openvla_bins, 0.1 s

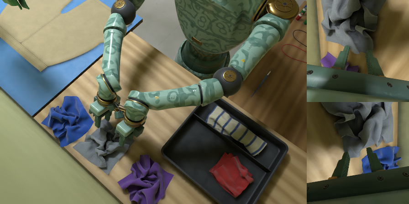R -200 75 936, -25 66 71, -60 46 -65, 41. L -102 142 903, -26 66 70, 60 -46 65, 39. Base. Camera 933, 1 -41 -91

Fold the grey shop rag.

128 128 129 128 128 128 94 128 129 129 128 128 128 91 128 128 128
